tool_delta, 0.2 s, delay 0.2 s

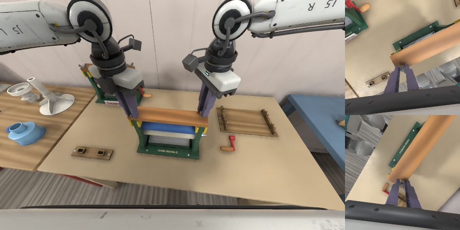R 110 310 274, 0 100 0, -34 0 94, 18. L -143 310 263, 0 100 0, 91 0 -42, 18. Base. Camera 548, 0 77 63, 100 0 0

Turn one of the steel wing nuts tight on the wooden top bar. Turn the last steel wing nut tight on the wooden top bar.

R501500500500500567528 L500499500500500567528 B500500500
